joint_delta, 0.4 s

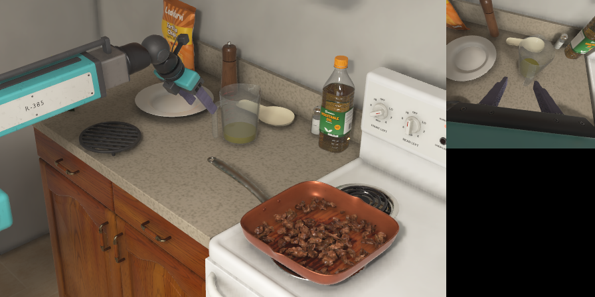R joints 5 95 52 7 -58 168, 780 -30 141, 60 6 -79, 10 -100 0, 72. Torso joints 701. Camera -393 -1410 1060, 58 64 -51, 74 -67 0

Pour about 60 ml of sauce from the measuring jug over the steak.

R500484518487496512500
